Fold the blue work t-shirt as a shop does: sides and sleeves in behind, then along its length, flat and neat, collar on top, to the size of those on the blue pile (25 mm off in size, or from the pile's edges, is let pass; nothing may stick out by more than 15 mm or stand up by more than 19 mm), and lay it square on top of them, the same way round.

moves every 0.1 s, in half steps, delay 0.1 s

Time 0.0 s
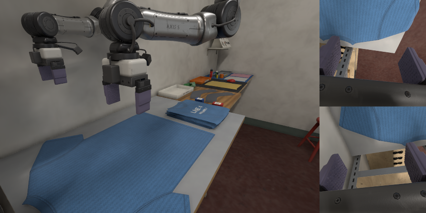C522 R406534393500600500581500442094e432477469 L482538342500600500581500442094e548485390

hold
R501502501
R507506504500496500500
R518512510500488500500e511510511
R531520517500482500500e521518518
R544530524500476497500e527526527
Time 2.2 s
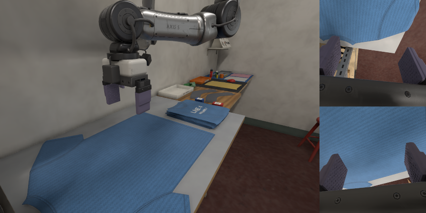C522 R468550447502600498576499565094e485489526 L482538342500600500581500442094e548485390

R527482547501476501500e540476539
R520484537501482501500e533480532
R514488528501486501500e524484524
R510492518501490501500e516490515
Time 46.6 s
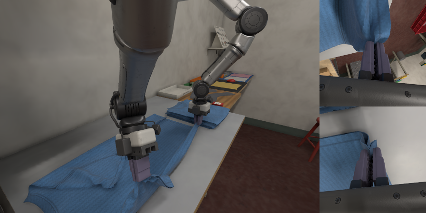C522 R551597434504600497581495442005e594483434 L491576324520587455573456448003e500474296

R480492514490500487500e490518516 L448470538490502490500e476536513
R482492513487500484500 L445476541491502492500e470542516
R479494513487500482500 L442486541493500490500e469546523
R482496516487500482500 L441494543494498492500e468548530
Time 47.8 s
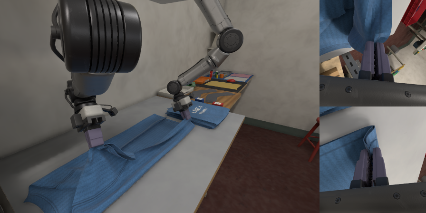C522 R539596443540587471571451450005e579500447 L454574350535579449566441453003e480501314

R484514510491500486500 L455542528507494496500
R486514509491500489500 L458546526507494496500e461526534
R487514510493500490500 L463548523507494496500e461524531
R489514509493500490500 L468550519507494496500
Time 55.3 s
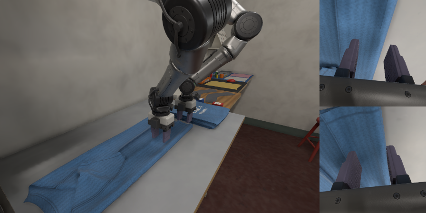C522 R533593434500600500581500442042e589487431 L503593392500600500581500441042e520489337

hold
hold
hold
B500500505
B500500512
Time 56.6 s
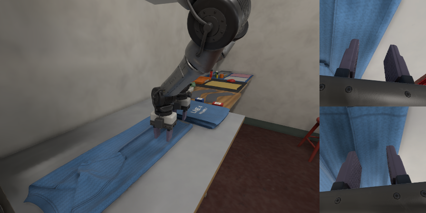C522 R527593441500600500592500460042e583487447 L506593393500600500591500460042e532489342

B500500566
B500500570
B500500573
B500500576
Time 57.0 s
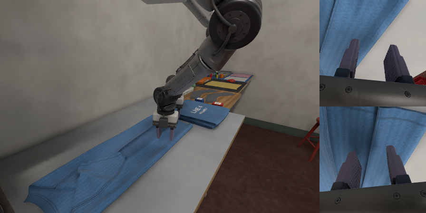C522 R519593445500600500598500479042e573487462 L508593395500600500598500479042e544489349

B500500579
B500500581
B500500583
B500500584
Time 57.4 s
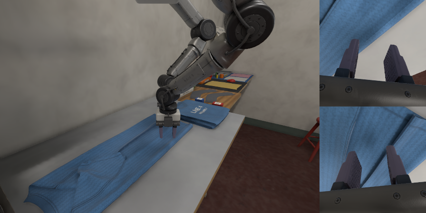C522 R509593449500600500600500503042e557487478 L511593397500600500600500503042e556489362

B500500584
B500500584
B500500584
B500500583
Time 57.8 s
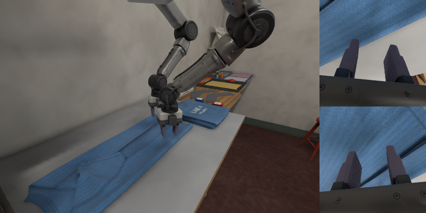C522 R497593450500600500596500529042e537487491 L512593400500600500596500528042e565489377

B500500581
B500500578
B500500575
B500500571
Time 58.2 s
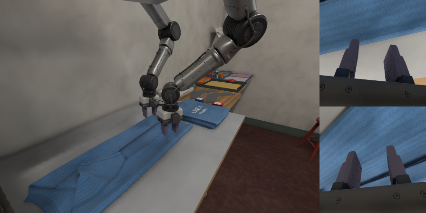C522 R487593448500600500586500551042e515487497 L513593404500600500586500551042e570489395

B500500568
B500500564
B500500560
B500500554
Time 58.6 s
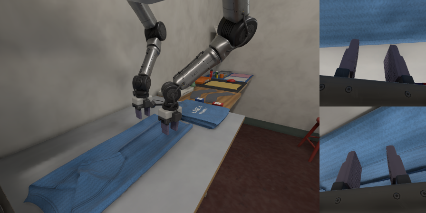C522 R478593445500600500574500567042e495487498 L513593406500600500574500567042e571489410

B500500549
B500500543
B500500537
B500500530
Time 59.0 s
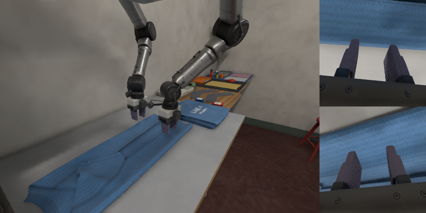C522 R473593441500600500563500577042e481487497 L513593408500600500564500577042e569489420

B500500523
B500500517
B500500511
B499500504
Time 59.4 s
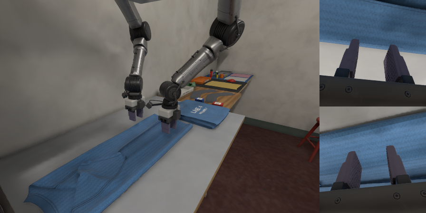C522 R471593439500600500558500581042e475487495 L513593409500600500558500581042e568489426

B491500500
B476500499
B461500500
B450501500
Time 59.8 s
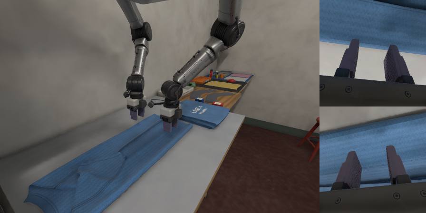C522 R474593444500600500558500581042e476487498 L516593414500600500558500581042e570489430

B444501500
B444500500
B449500500
B458500500
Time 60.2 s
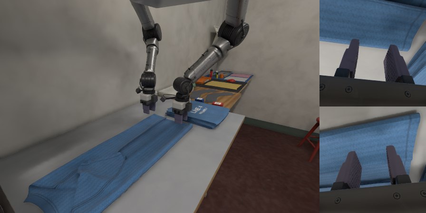C522 R488593464500600500558500582042e490487517 L530593434500600500558499581042e584489448

B471500500
B487500500
hold
hold
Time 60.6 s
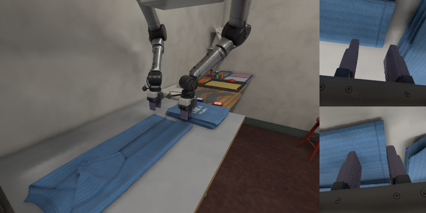C522 R495593473500600500558500581042e498487528 L537593443500600500558500581042e592489460

hold
hold
hold
hold
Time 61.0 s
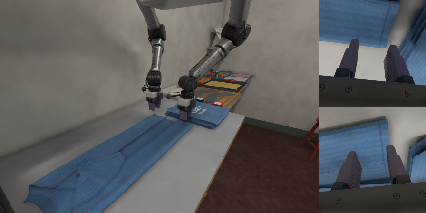C522 R494593472500600500558500581042e497487528 L536593442500600500558500581042e591489459

R501518501 L501518501
R501536501500500500497 L503536503500500500497
R500540500 L503540500
R500536500 L501536501
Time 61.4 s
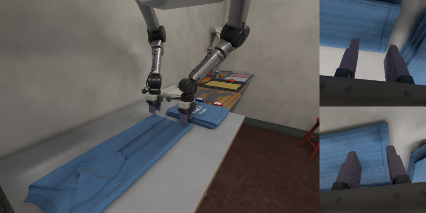C522 R494598472500600500558500581042e497489526 L537598443500600500558500581041e590491458

R501532501 L503532503
R501528501 L501528501
R501524501 L503524500
R501520501 L501520501
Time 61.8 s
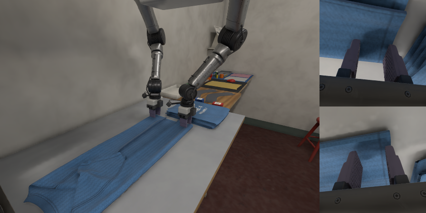C522 R494605473500600500558500582039e496493522 L537605443500600500558500581039e587495455

R501516501 L501516501500500500497e503512483
R500512500500500500497 L501512501e508514480
R500508500 L503508500e508510483
R499506501 L501506501e507508487
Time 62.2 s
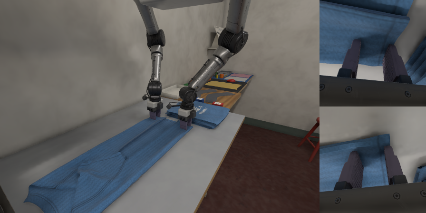C522 R495608473500600500558500581036e496495520 L537608443500600500558500581036e586497452

hold
R499504501500500500495 L501504499500500500495
R499504499
R497504497500500500494 L499504496500500500494
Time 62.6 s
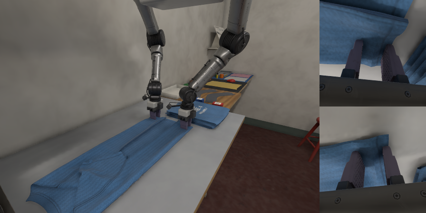C522 R495608473500600500558500581032e496495520 L537608443501600500558500581032e587498450

R496504496 L497504494
R494504494500500500494 L496506493500500503494
R493504493 L494504492
R494506494499500501494 L497504492500500500495
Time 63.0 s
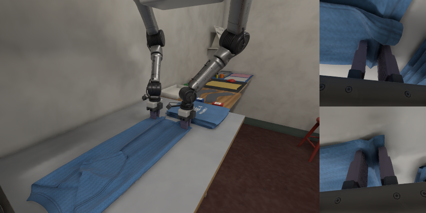C522 R494608472500600501558499581021e495496520 L537608443500600500558500581020e587498450

R493506493 L496506490
R496504493500500500494 L494506492500500500494
R493506490 L494504492
R491506492500500500496 L496504490499500501495
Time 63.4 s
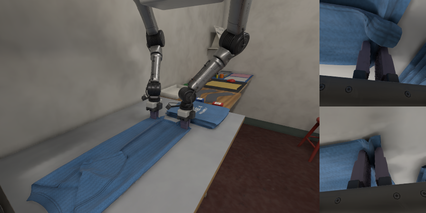C522 R493608471500600500558500581011e495496520 L536608442500600501558499581012e587499450

R493504493 L496506490
R493506493499500501500 L496506490
R494506492 L496506490
L496506490
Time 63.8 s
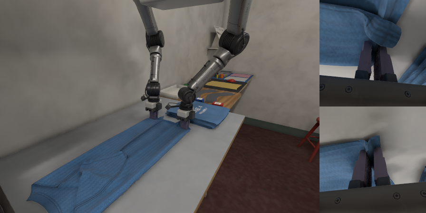C522 R493608471500600500558500581008e494496519 L535608441500600500558500581008e587499450

R494506494
hold
hold
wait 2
R499494499500500500500 L500494500500500500500
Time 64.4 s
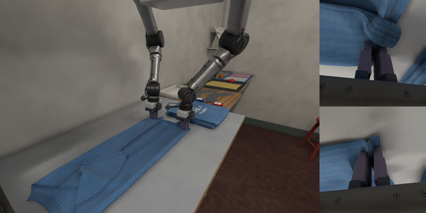C522 R492608470500600500558500581008e494497519 L535608440500600500558500581008e587499449

R501482504501500499500 L504482504501500499500
R507474510 L507474510504500499500
R510470513504500499500 L509470511
R511468514504500499500 L510468516503500497500
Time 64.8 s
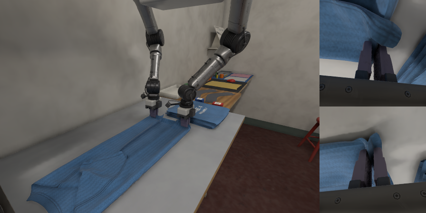C522 R493604471501600501558498581008e494495522 L536604441501600502558498581008e589497451

R511466517503500497500 L510466516503500497500e520480514
R513466521504500496500 L513466521504500499500
R517466523506500497500e513472521 L517466523506500497500
R520468525506500497500e517472520 L521468527506500494500
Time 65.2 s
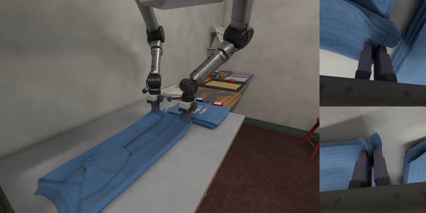C522 R496596475503600504558494581008e495490527 L539596445503600504558495581008e593493455

R524470532507500496500 L523470531506500494500
R526472540507500496500 L526472537507500496500
R528472539506500494500 L528472542507500496500
R530472541506500494500 L531472542506500494500
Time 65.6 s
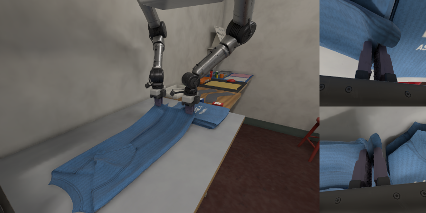C522 R501590482506599509558489581008e498483531 L544590452506599509558489581008e597487459

R528470539507500496500 L528470539506500494500e521470515
R523464531507500496500 L521464530507500496500
R516458518507500496500 L516458518507500496500
R501452504506500497500 L501452504506500497500
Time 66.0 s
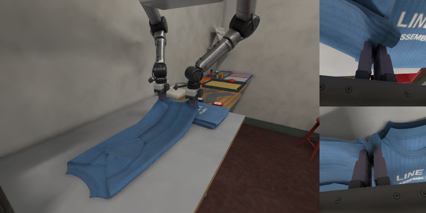C522 R507582490510599514557483580008e500476536 L550582460510599514557483580008e601480463

R491448492504500496500 L491448492504500496500e518488499
R484448479 L484448479504500496500e530508476
R480452472504500499500 L482452470e531522463
R479458468 L477458466501500499500e524528462
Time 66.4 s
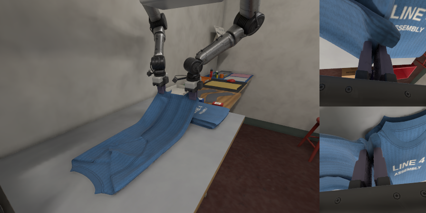C522 R505571487512598517557480580008e499471540 L548571457512598517557479579008e606477462

R476464465501500499500 L476464465e513530465
R473470465 L474470463501500499500e500524477
R472474463 L473474462e487520490
R473478462501500499500 L472478463
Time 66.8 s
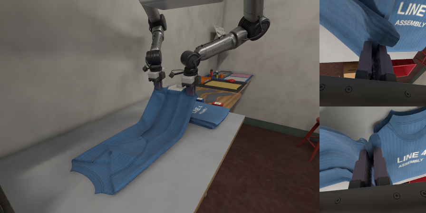C522 R499563480513598518557478579008e498472540 L542563450513598518557478579008e609483456

R473482462e501526482 L472482463
R473486462 L474486463
R476486465 L476486465
R476488468 L474488466
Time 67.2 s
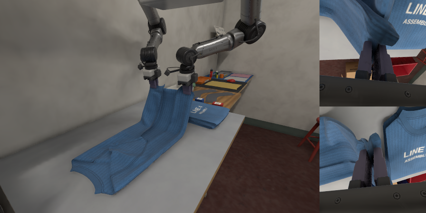C522 R493559471513597518556477579008e498477536 L536559442513597518557478579008e605486455

R476488468 L476488468
R479490470 L479490470e482520487
R482492473 L482492473
R483494475 L483492475
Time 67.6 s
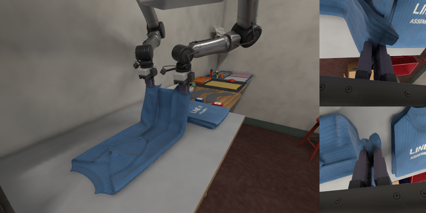C522 R489557465513597518556477579008e496483533 L531557435513598518557478579008e600490453

R484494479 L484494479
R491496489 L491496489
hold
hold
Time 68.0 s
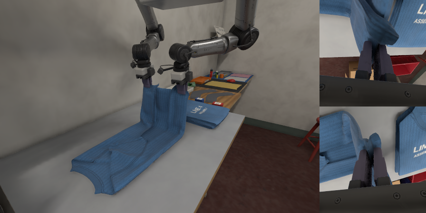C522 R486556461513597518556477579008e494487530 L529556431513597518557478579008e597493452

L500500500
R500500500
hold
hold
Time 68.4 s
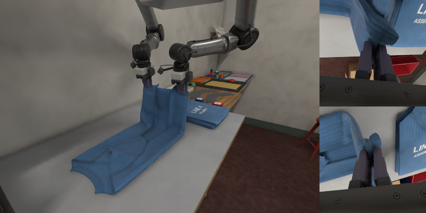C522 R486556461513597518556477579008e494487530 L529556431513597518557478579008e597493452

L499502499
hold
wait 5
B502500500
B509500500
